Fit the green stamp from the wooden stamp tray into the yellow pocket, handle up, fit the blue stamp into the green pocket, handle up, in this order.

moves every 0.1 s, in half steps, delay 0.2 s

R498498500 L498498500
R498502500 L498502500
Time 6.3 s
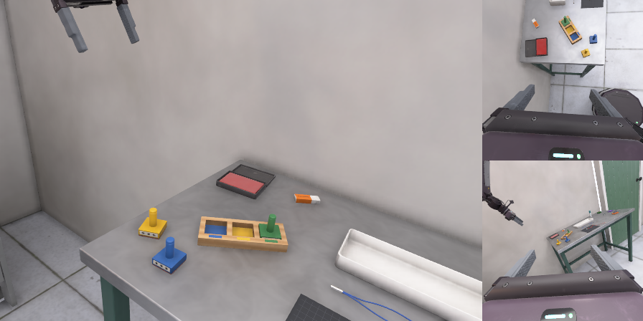C524 R373534262581507559555527421110e255479214 L439520414542590489446515417110e426410369

R498510500e500512500 L496508501e500510498
R496518501e500520500 L496516501e500520498
R496526501e500528500 L498526500e500528498
R498534500e502536500 L498534500e500534498
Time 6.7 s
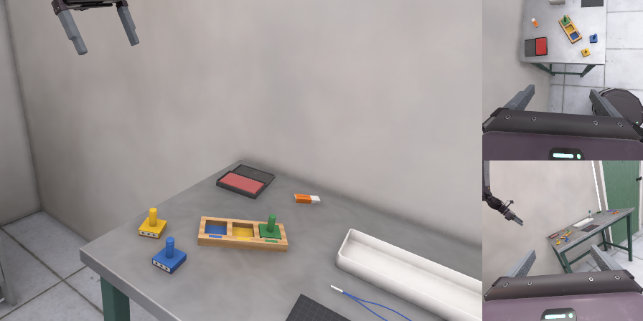C524 R373536262581507559555527421110e255480214 L439522414542590489446515417110e426411369

R498544500e502544500 L498542500e500540502
R498550500e504548503 L498550500e501544504
R498544500e502544502 L498544502e502544502
R498536502e500540500 L498536502e500540498
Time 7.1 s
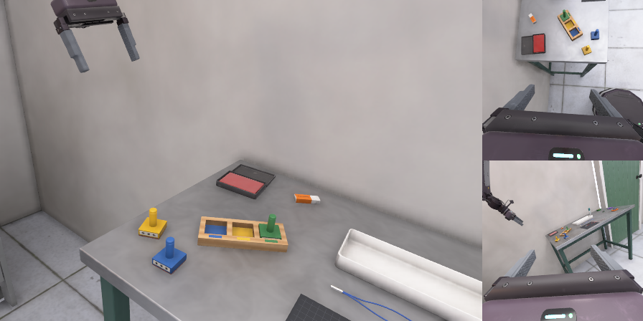C524 R373545262581507559555527421110e255488214 L439531413542590489446515417110e426418369

R498536502e500538498 L496536499e499538496
R496542499e502542500 L496540499e500540498
R496540499e500542500 L498538500e500540498
R498538500e500542500 L498538500e500540498
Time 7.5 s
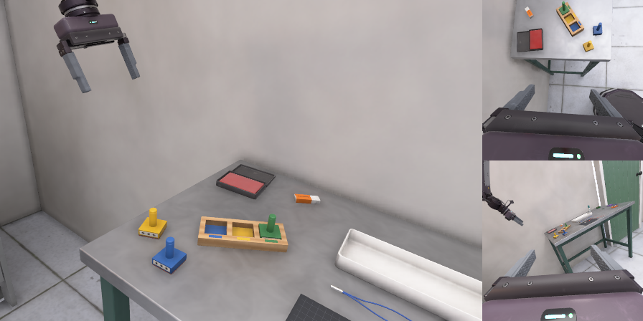C524 R373554262581507559555527421110e256497214 L439540414542590489446515417110e426428370

R498536500e500540500 L498536500e500540498
R498536500e500538500 L498536500e500538498
R498536500e502538498 L498534500e500536498
R498538500e502540500 L496538499e500538500
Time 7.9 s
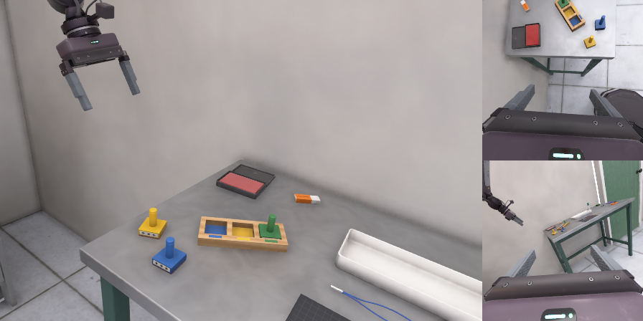C524 R373563262581507559555527421110e255507214 L439549414542590489446515417110e427437370

R498538500e500540500 L496538499e500540500
R498536502e500538500 L498534502e500538498
R498534502e500536498 L498532502e501536496
R498536500e500538500 L498536500e500538498
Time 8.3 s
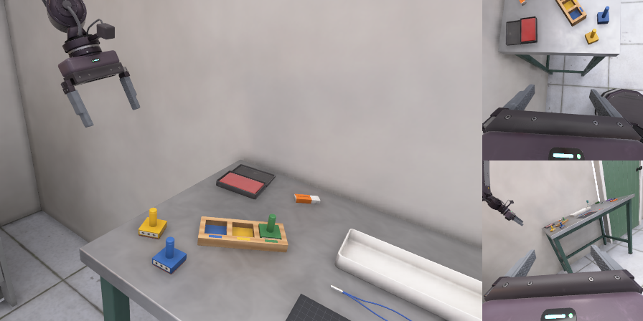C524 R373572262581507559555527421110e256515214 L439558413542590489446515417110e427445370

R498538500e500540500 L498538500e500538500
R498538500e500540500 L498538500e500538500
R498536500e500540500 L498536500e500538498
R498538500e500540500 L498536500e500538498
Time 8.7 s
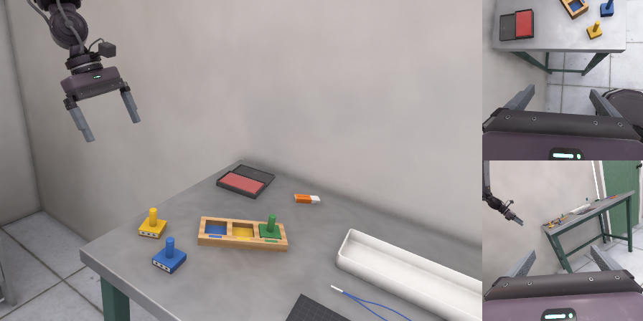C524 R373580262581507559555527421110e256524214 L439566414542590489446515417110e427454370

R498538500e500538498 L496536499e500538498
R498536500e500538498 L498536500e500538498
R498536500e500540500 L498536502e500538498
R498534502e500538500 L498534502e498538498
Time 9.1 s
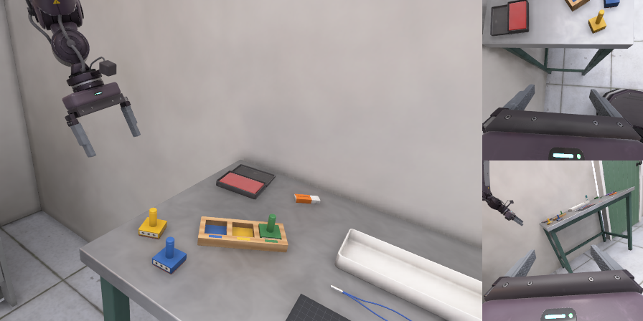C524 R373589262581507559555527421110e256532214 L439575413542590489446515417110e427462370

R498528502e498534498 L498528500e499534494
R498518500e498524498 L498518500e499526492
R498510500
hold
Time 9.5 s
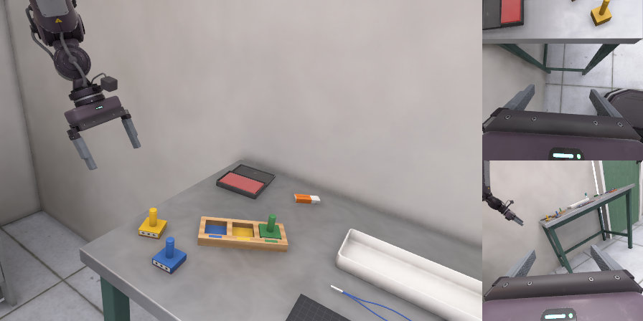C524 R373596262581507559555527421110e255540214 L439582413542590489446515417110e426471369

hold
hold
R498500500
L498500500
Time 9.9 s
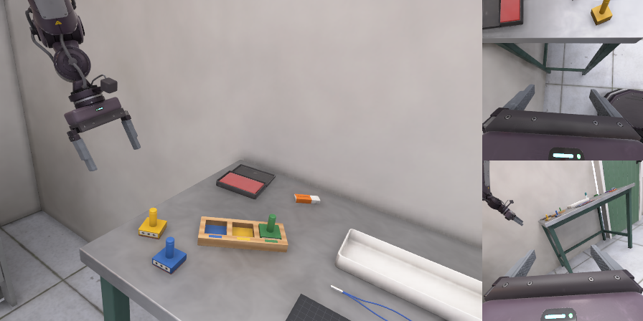C524 R373597262581507559555527421110e255542214 L439582414542590489446515417110e426472369

L509498495498502498500
L524494490496504497500
L545490483493506495500
L565486474489508494500
L582482466487510492500
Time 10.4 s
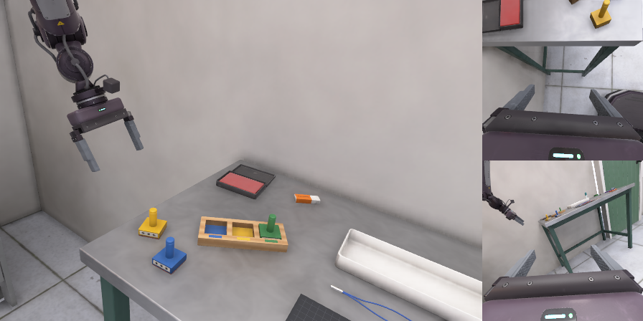C524 R373597262581507559555527421110e255542214 L441582412543589487445515418110e426472368

L593478464487510490500
L595476462485512490500
L595476462483512489500
L597478460483512489500
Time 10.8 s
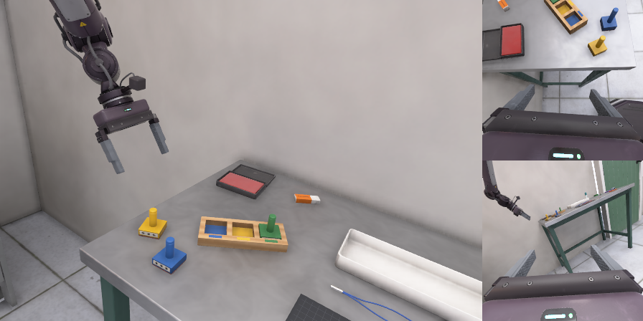C524 R373597262581507559555527421110e255542214 L462578404547584474439510421110e425470369

L597476460485512490500e498508528
L595476462485512490500e499512532
L595476462485512490460e502522537
L595476462485512490460
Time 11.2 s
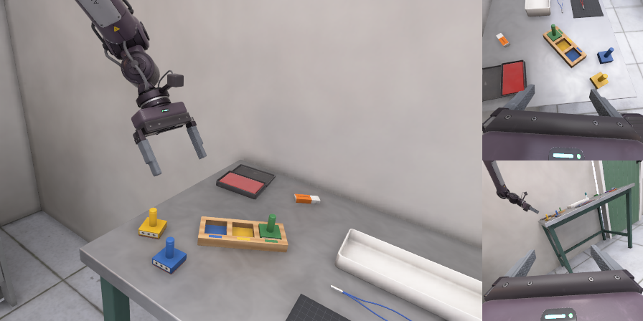C524 R373597262581507559555527421110e255542214 L484573396550577460433505426110e425472375

L595476462485512490460
L593486460483512489500
L590500455483512489500
L569510462485510490460
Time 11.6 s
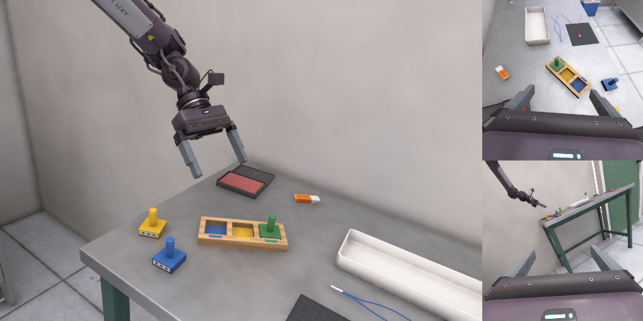C524 R373597262581507559555527421110e255542214 L504569388550569448427502432110e426478382

L540518476491506493463
L520522487495502493500e512560502
L516524486495502495500e517576482
Re502502500 L511528481494504497500e515582482
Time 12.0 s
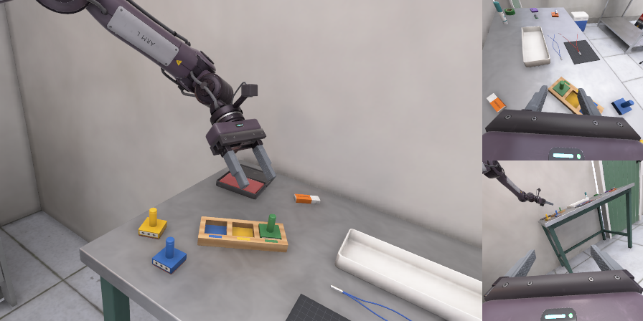C524 R373597262581507559555527421110e255542214 L520571380550560437422500438053e428495391

L505528483494504497500e505574493
L502516488e503546494
L497504495e502516498
L494498497
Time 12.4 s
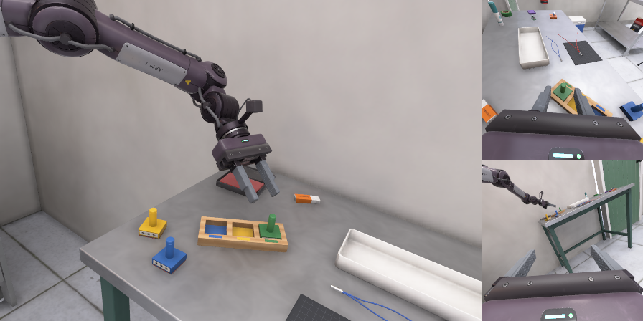C524 R373597262581507559555527421110e255542214 L523578377550556434420500440045e430512388

hold
hold
hold
hold
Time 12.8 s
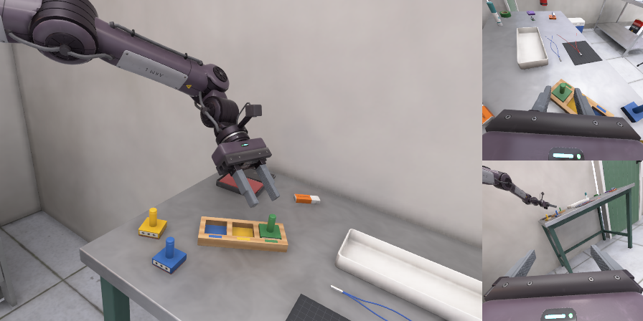C524 R373597262581507559555527421110e255542214 L523578376550556434420500440045e430512387

L496496501
L492494501
hold
hold
hold
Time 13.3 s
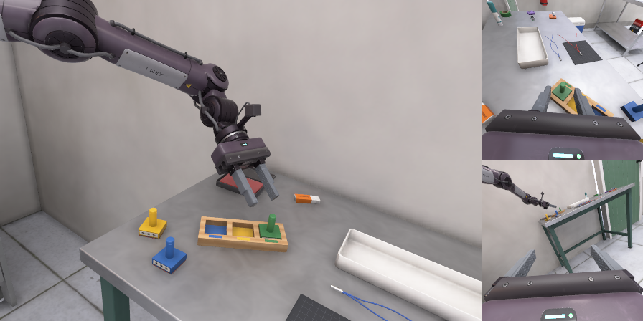C524 R373597262581507559555527421110e255542214 L523578377550556434420500440045e431511387

L504512490500496500487
L509524481500490500500e513504468
L514528476500490500500e512510463
L516526476500494500500e504520474
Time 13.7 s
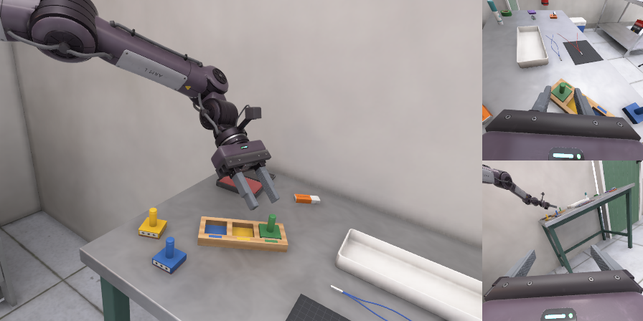C524 R373597262581507559555527421110e255542214 L524580375551556435422500438045e431511386

L513522480e500530484
L511516483e497528491
L505508491e497516495
L501500496
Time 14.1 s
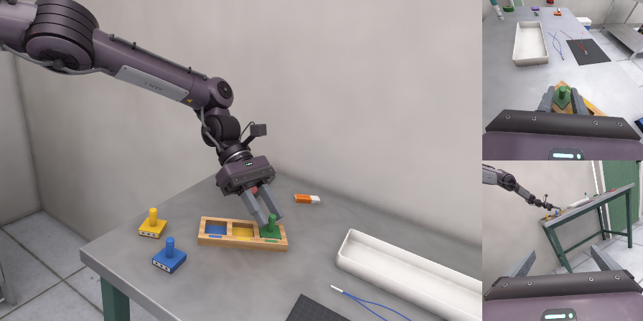C524 R373597262581507559555527421110e255542214 L527586370554556437424500435032e433515380

L496498497500500498500
L496496499500500498468
hold
hold
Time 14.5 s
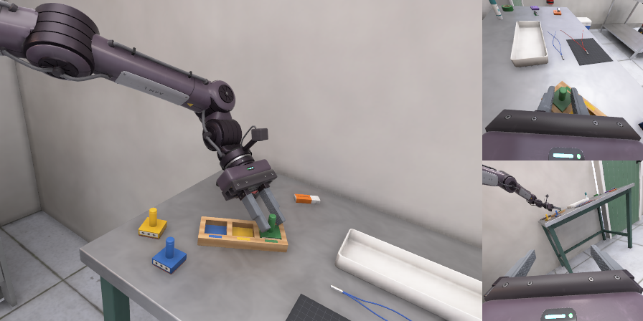C524 R373597262581507559555527421110e255542214 L528587369554556437424500435032e433517380

hold
hold
hold
L496496499
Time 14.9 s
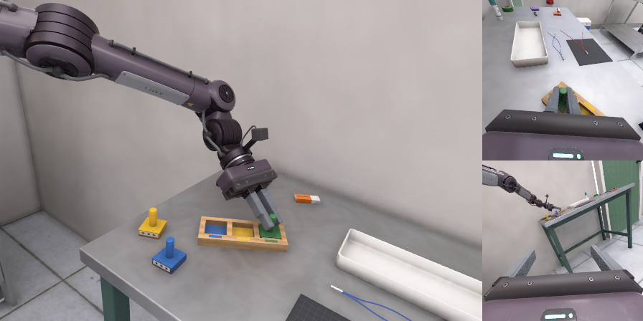C524 R373597262581507559555527421110e255542214 L528587369554556437424500435013e433517380

L496482499
L494468499
L482466499e511464469
L464470498
L450480496
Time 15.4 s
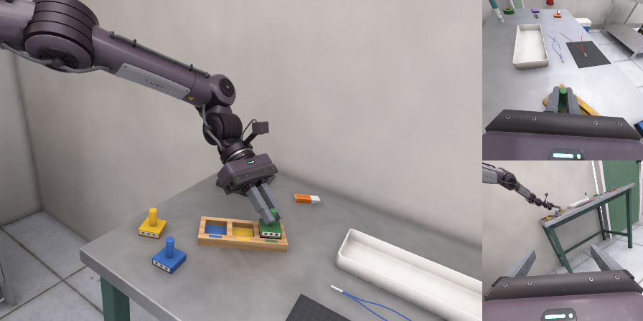C524 R373597262581507559555527421110e255542214 L527583370554556437424500435013e433514378

L442492497e503458468
L454504499
L472512500
L488510500
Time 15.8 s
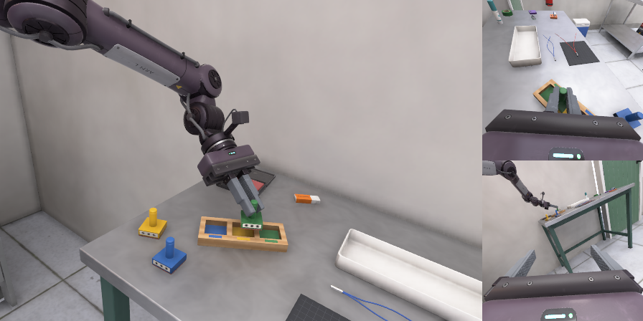C524 R373597262581507559555527421110e255542214 L517580369555555437424501435013e435504369

hold
hold
hold
hold
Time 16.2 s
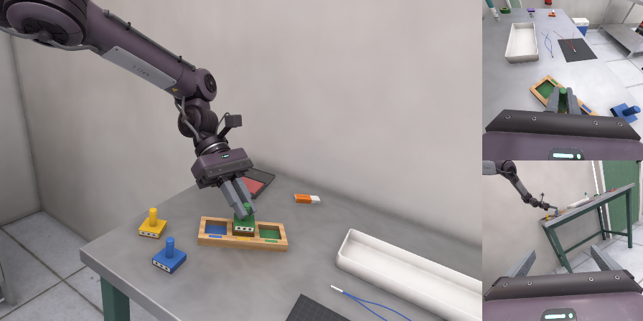C524 R373597262581507559555527421110e255542214 L515582369554556437424500435013e435503369

hold
hold
L498498498
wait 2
L498496500
hold
L496498499
L496502501500498500500
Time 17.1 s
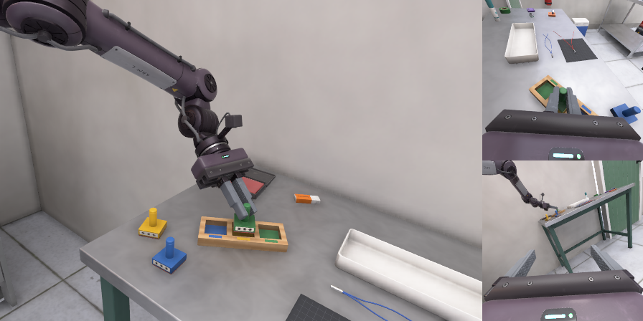C524 R373597262581507559555527421110e255542214 L515582369554556437424500435013e435503369

L496508501
L498510500
L498512500
L498512500
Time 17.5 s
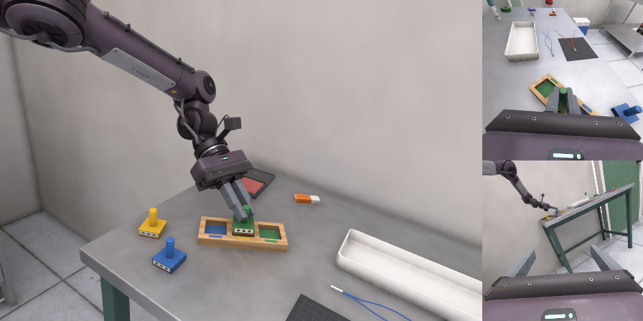C524 R373597262581507559555527421110e255542214 L515584369555556437425500434013e435504369

L498510500
L496508499
L496504499
hold
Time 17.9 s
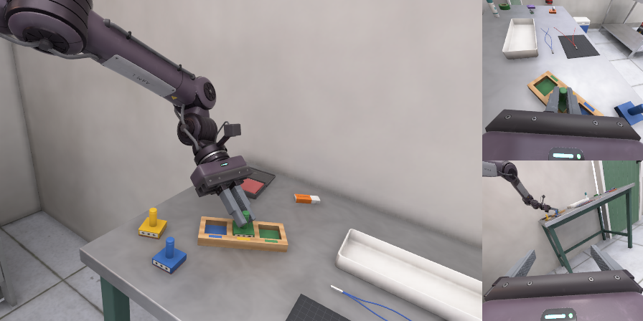C524 R373597262581507559555527421110e255542214 L515587369554556437424500434013e435506369

L498498500
hold
hold
L498498500500500502519
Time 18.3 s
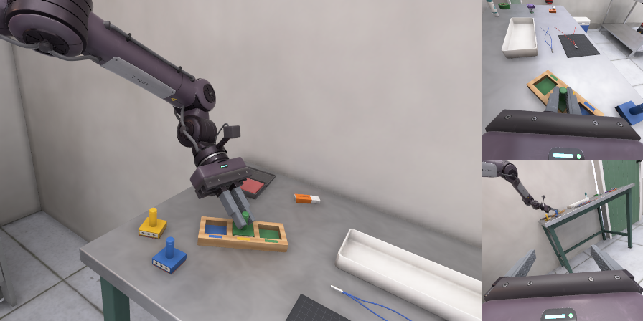C524 R373597262581507559555527421110e255542214 L515587369555556437424500434013e435507369

hold
hold
hold
hold
